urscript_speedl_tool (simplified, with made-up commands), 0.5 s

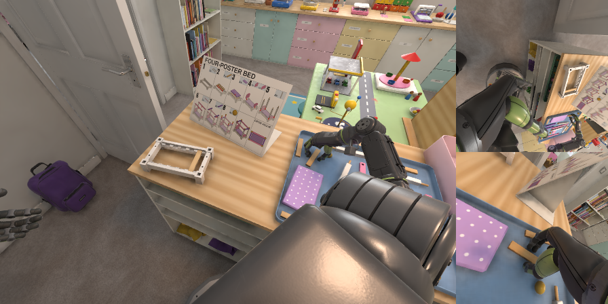R 356 600 491, 0 100 0, -79 0 62, 29, tips 15 25 124, 24 69 125, 6 69 125, -10 40 66, -21 39 59. L -445 377 173, 90 18 40, 21 -98 -5, 96, tips 15 12 123, 21 -106 124, 4 -106 125, -13 -107 122, -28 -104 102. Base. Head -37 49. Camera 619, 0 76 65, 100 0 0

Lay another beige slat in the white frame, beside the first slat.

right: speedl(in_tool([0.002, 0.000, -0.002, 0.00, 0.00, 0.00]), a=5)
right: rq_move(203)
right: set_thumb([0.000, 0.010, 0.000])
right: set_index([0.000, -0.011, 0.000])
right: set_middle([0.000, -0.011, 0.000])
right: set_ring([0.000, 0.000, 0.000])
right: set_little([0.000, 0.000, 0.000])
left: speedl(in_tool([0.000, 0.000, -0.001, 0.00, 0.00, 0.00]), a=5)
left: rq_move(0)
left: set_thumb([0.000, 0.000, 0.000])
left: set_index([0.000, 0.000, 0.000])
left: set_middle([0.000, 0.000, 0.000])
left: set_ring([0.000, 0.000, 0.000])
left: set_little([0.000, 0.000, 0.000])
set_base([0.000, 0.000, 0.000])
set_head([0.00, 0.00])
